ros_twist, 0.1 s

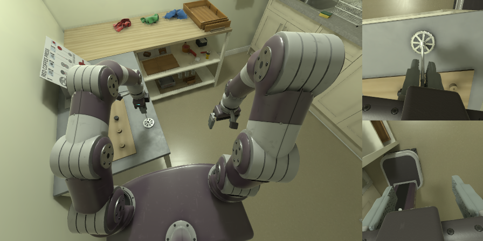R 310 -274 205, 0 0 -100, 0 -100 0, 94. L 510 79 149, -1 0 -100, -99 14 1, 14. Base. Camera 10 -16 796, 51 -11 -85, -22 -98 0

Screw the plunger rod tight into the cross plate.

right_twist: {linear: {x: 0.000, y: 0.000, z: 0.000}, angular: {x: 0.00, y: 0.00, z: 0.00}}
right_gripper: {position: 0.094}
left_twist: {linear: {x: 0.000, y: 0.000, z: 0.000}, angular: {x: 0.01, y: 0.04, z: 2.21}}
left_gripper: {position: 0.014}
cmd_vel: {linear: {x: 0.000, y: 0.000}, angular: {z: 0.00}}
